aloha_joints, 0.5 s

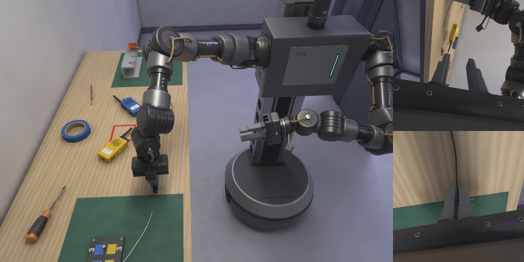R joints -49 128 15 80 -54 30 108, 494 -612 31, 0 0 -100, -6 100 0, 5. L joints 61 -5 -71 101 -31 -20 -22, 382 -300 138, 0 -98 -21, 0 -21 98, 30. Torso joints 642. Camera 1057 -476 820, -72 2 -70, 4 100 -2
[1.065, -0.093, -1.244, 1.765, -0.542, -0.357, -0.375, 0.28, -0.856, 2.228, 0.267, 1.393, -0.936, 0.520, 1.888, 0.04, 0.642]

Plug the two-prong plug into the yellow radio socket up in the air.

[1.065, -0.092, -1.244, 1.766, -0.542, -0.357, -0.375, 0.28, -0.696, 2.245, 0.189, 1.583, -0.888, 0.518, 1.463, 0.00, 0.642]
